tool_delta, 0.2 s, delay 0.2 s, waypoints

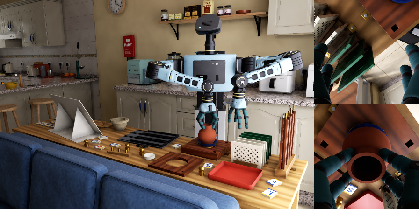R 264 420 1428, 0 100 0, 99 0 16, 34, tips 19 -25 130, 19 25 130, -19 26 130, -19 -25 130. L 412 391 1370, 0 100 0, -17 0 99, 112, tips 19 64 131, 19 -64 131, -19 -64 132, -19 64 132. Base. Camera 556, -1 20 98, 100 2 0

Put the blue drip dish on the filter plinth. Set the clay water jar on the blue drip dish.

R500500500500500500487t500501499i500498499m501498499r501503499 L500500500500500500499t500500501i500499500m500500500r500500500 B500500500
